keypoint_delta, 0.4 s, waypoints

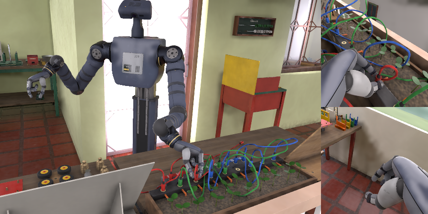R -629 397 1271, 5 92 -39, -84 -17 -52, 15, tips 15 25 124, 15 68 126, 6 43 74, -10 40 66, -21 39 59. L 151 517 790, 12 69 -71, -99 6 -11, 1, tips 18 -35 125, 16 -57 126, 6 -45 63, -10 -43 56, -22 -42 51. Base. Camera 611, 1 32 95, 100 -4 0

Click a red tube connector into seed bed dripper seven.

R501500498495499498503501503t500500500i500500500m500500500r500500499l500500500 L498509499505503503497503502t500475490i505525489m500500500r500500500l500500500 B500500500
